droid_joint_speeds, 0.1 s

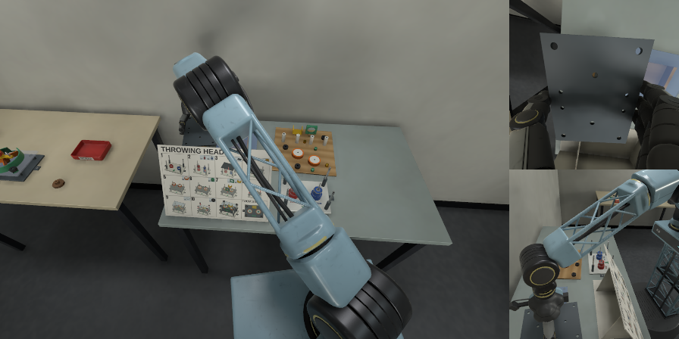R joints -33 60 -20 61 20 62 105, 864 338 962, 0 0 -100, -5 -100 0, 146, tips 0 -87 177, 30 82 179, 0 82 179, -30 82 178. Torso joints 569. Base. Camera 15 194 1714, 61 -8 -79, -12 -99 0

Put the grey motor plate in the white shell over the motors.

[0.06, -0.43, 0.04, 0.33, -0.15, 0.14, -0.45, 0.14, 0.000, 0.000, 0.000, 0.000, 0.000, 0.000, 0.000, 0.000, 0.000, 0.000, 0.000, 0.000, 0.003, 0.000, 0.000, 0.00]
